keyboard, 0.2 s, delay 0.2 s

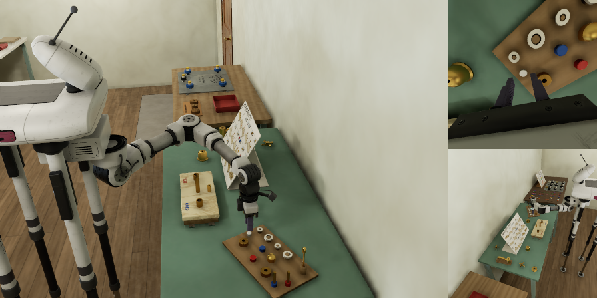R 68 965 1202, 0 100 1, 11 1 -99, 35. Base. Camera 1027, -1 47 88, 100 3 0

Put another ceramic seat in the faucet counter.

> f10
